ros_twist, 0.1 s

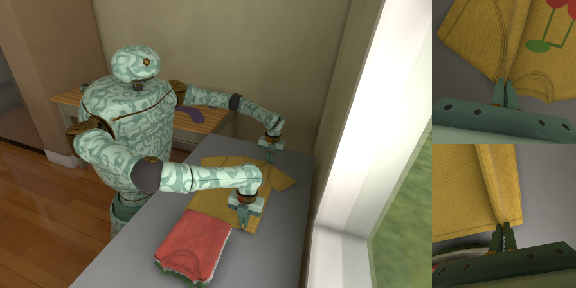R 620 -95 29, 0 -1 -100, 100 9 0, 4. L 588 294 29, 0 0 -100, -100 -7 0, 4. Base. Camera 799 -646 710, -40 75 -53, 88 47 0

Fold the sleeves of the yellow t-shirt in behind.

right_twist: {linear: {x: -0.010, y: 0.013, z: 0.074}, angular: {x: 0.00, y: 0.00, z: 0.00}}
right_gripper: {position: 0.003}
left_twist: {linear: {x: -0.009, y: 0.014, z: 0.076}, angular: {x: 0.00, y: 0.00, z: 0.00}}
left_gripper: {position: 0.000}
cmd_vel: {linear: {x: 0.000, y: 0.000}, angular: {z: 0.00}}
